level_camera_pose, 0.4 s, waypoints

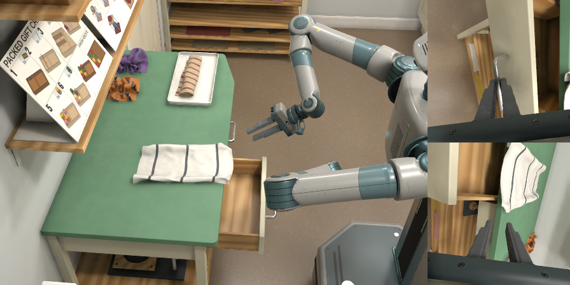R 130 1338 1458, -82 57 7, -57 -82 5, 31. L 206 1480 1219, -70 71 5, -71 -70 6, 12. Base. Camera 2195, -1 69 73, 100 2 0
R532835615418557507443418505031 L551870555430571505429430506012 B500500500

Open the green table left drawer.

L554869555430571506429430506007
